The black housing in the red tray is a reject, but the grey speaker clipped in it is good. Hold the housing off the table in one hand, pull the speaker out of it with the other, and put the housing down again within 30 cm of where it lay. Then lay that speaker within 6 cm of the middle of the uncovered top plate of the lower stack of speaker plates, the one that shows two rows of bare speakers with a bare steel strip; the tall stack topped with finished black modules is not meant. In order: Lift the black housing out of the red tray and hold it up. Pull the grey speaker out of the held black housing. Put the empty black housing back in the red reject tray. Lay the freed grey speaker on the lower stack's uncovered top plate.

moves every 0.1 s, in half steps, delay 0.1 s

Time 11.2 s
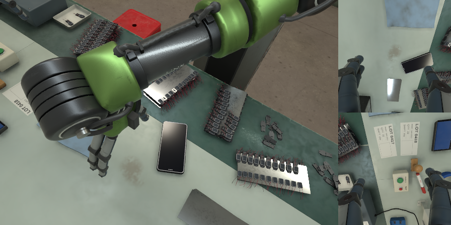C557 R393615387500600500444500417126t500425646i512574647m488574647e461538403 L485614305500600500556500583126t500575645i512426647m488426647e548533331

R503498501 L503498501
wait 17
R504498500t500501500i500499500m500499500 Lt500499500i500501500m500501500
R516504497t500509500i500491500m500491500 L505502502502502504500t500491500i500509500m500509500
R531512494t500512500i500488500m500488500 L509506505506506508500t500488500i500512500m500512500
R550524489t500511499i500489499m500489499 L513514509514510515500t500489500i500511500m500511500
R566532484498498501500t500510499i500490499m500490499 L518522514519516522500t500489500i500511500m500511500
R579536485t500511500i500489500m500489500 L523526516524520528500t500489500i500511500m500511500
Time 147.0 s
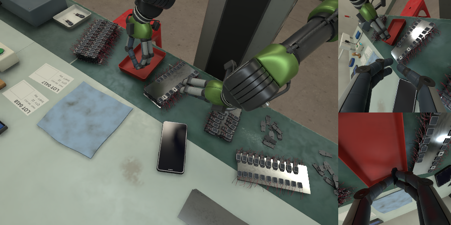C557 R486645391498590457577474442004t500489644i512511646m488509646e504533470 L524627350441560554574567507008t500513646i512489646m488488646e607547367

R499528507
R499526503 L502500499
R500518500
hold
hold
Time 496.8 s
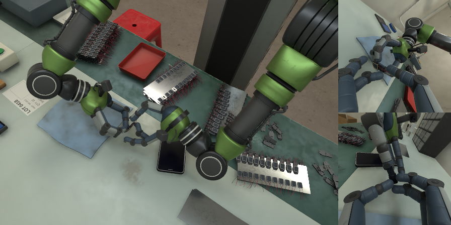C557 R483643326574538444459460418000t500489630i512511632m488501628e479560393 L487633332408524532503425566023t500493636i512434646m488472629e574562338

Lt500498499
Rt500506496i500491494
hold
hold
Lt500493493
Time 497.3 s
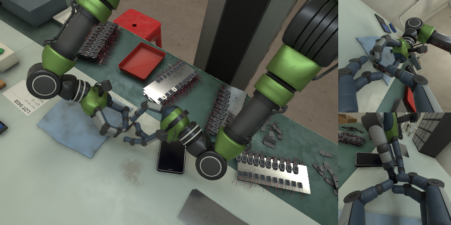C557 R483643326574538444459460418000t500489630i512511631m488501628e479560393 L487633332408524532503425566022t500492636i512434646m488472629e574562338

Lt500491490
Lt500490489
Lt500491491
Lt500492494m500501501
Lt500494497
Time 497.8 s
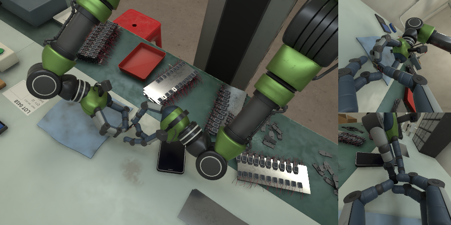C557 R483643326574538444459460418000t500490630i512512632m488501628e479560393 L487633332408524532503425566017t500486630i512434646m488470628e574562338

Ri500489494m500499500 Lt500496501
Rt500507496i500488493m500498499 Lt500499503
Rt500509495i500487493 Lt500501503
Rt500510494i500486492m500497498 Lt500503502
Rt500511493i500485491m500497498 Lt500502499
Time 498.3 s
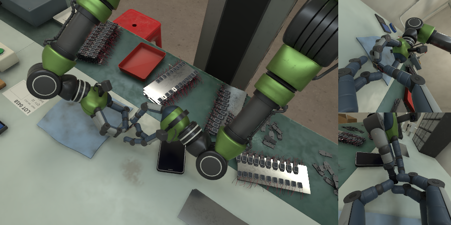C557 R483643326574538444459460418000t500490630i512512631m488500628e479560393 L487633332408524532503425566018t500488635i512434646m488471628e574562338

Rt500510494i500486492 Lt500501499
Rt500506497i500489494m500501501
Rt500505497i500490494 Lt500500499
Lt500500499
Rt500505497m500501500 L501496502t500501499
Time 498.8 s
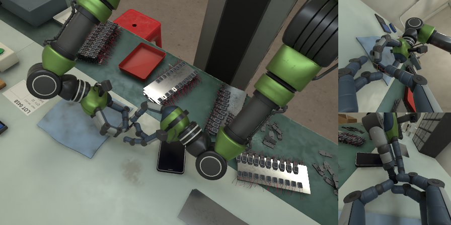C557 R483643326574538444459460418000t500490630i512511631m488500628e479560393 L487633332408524532503425566021t500491635i512434646m488471628e574562338

L499496503
Lm500501500
hold
L500498504t500500499m500502500
hold
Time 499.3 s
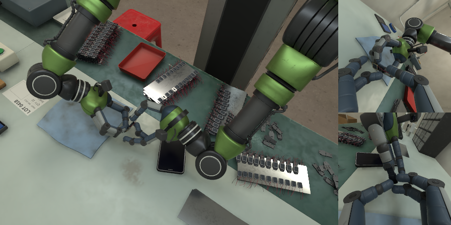C557 R483643326574538444459460418000t500489630i512511631m488501628e479560393 L487633332408524532503425566023t500492635i512434646m488471628e574562338

L500496504t500500499
Lm500503499
hold
Rt500507496i500490494m500499499 L501498502
Rt500506497i500490495m500499500 Lm500503499
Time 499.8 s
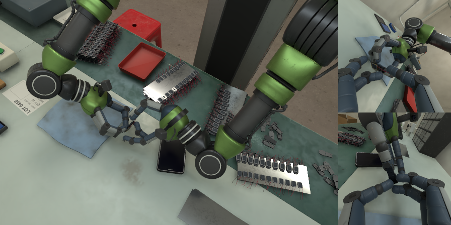C557 R483643326574538444459460418000t500489630i512511631m488501628e479560393 L487632333408524532503425566023t500493634i512434646m488471628e575563339

Ri500491495m500500501 Lt500499499
Lm500503500
L502500499
L504500498
L505500497
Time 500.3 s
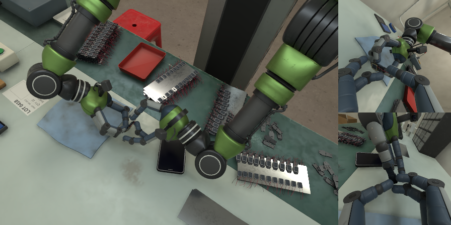C557 R483643326574538444459460418000t500489630i512511631m488501629e479560393 L487633333408524532503425566022t500493634i512434646m488473627e574562338

L505502497
Lm500502500
L502502499
L500502500
hold
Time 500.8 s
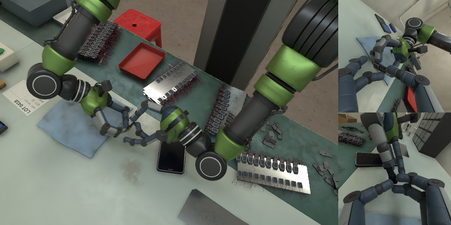C557 R483643326574538444459460418000t500489630i512511631m488501629e479560393 L487633332408524532503425566022t500493634i512434646m488474627e573562337

L499500503t500498499
L497498504
L496498506
hold
L496496506
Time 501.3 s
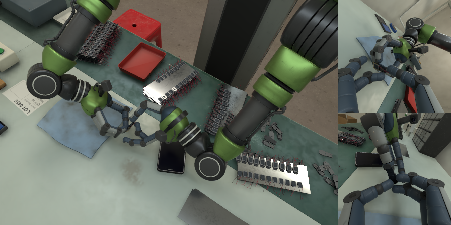C557 R483643326574538444459460418000t500489630i512511631m488501629e479560393 L486633332408524532503425566022t500493635i512434646m488475627e572562337

Rt500508496i500490495m500499499 L498496505
Rt500509494i500489494m500498498
Rt500510494i500488494m500497498
Rt500511493i500487493m500497498
Rt500513492i500486492m500496498
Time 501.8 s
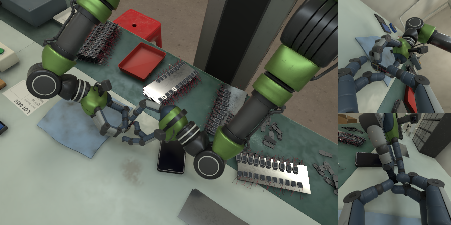C557 R483643326574538444459460418000t500489630i512511631m488500627e479560393 L486633333408524532503425566022t500493635i512434646m488475626e573562337

Rt500513491
Rm500497498
hold
L500498504
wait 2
L500496504
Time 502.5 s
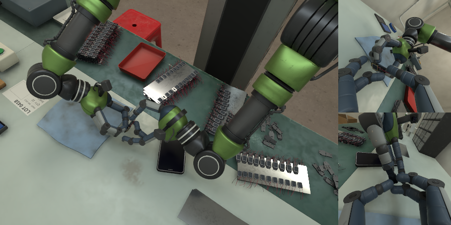C557 R483643326574538444459459418000t500489630i512511631m488499627e479560393 L486633333408524532503425566022t500493635i512434646m488474626e573562338

L498496505
hold
hold
Lm500502500
Lt500498498
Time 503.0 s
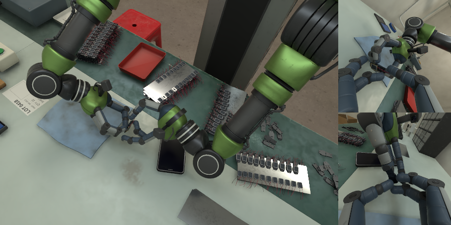C557 R483643326574538444459460418000t500489630i512511631m488499627e479560393 L486633333408524532503425566022t500493635i512434646m488474626e573562338

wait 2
Lt500485491m500498503
Lt500482488
Lt500482487
Lt500482483
Lt500483481
